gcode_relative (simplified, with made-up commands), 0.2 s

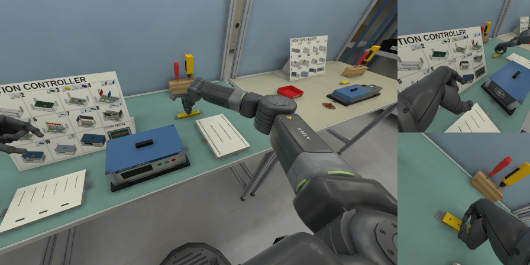R 711 -224 27, 5 0 -100, 100 1 5, 0, tips 17 36 106, 19 54 107, 6 44 67, -10 41 59, -21 40 54. L 546 314 174, -22 -60 -77, -94 34 0, 30, tips 15 -15 124, 15 -78 126, 6 -44 74, -10 -40 66, -22 -38 59. Base. Camera 101 -31 502, 65 -29 -70, -38 -92 2

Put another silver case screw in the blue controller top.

T1 G91 G1 X-2.6 Y6.8 Z18.9 A0.6 B-0.2 C0.0 S0.0
T2 G91 G1 X0.0 Y0.0 Z0.0 A0.0 B0.0 C0.0 S30.4
